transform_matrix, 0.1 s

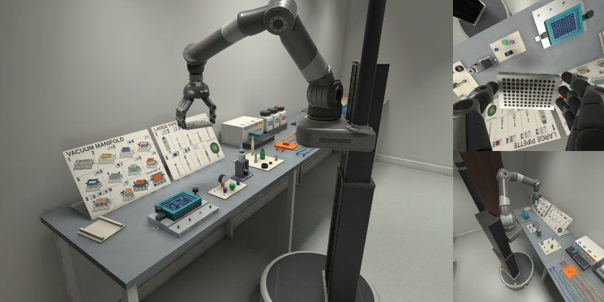R 599 65 1143, 2 0 -100, 77 63 1, 123, tips 0 -73 177, 30 73 178, 0 73 179, -30 72 178. Base. Camera 171 1300 1467, 22 -91 -34, -97 -23 -1
matrix: -0.632 0.774 0.021 0.599 0.775 0.632 -0.003 0.065 -0.016 0.014 -1.000 1.143; gripper: 0.123; thumb: 0.000 -0.073 0.177; index: 0.030 0.073 0.178; middle: 0.000 0.073 0.179; ring: -0.030 0.072 0.178
base: 0.000 0.000 0.000

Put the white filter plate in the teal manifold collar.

matrix: -0.722 0.692 0.017 0.599 0.692 0.722 0.007 0.129 -0.008 0.017 -1.000 1.133; gripper: 0.108; thumb: 0.000 -0.062 0.178; index: 0.030 0.066 0.179; middle: 0.000 0.066 0.180; ring: -0.030 0.065 0.179
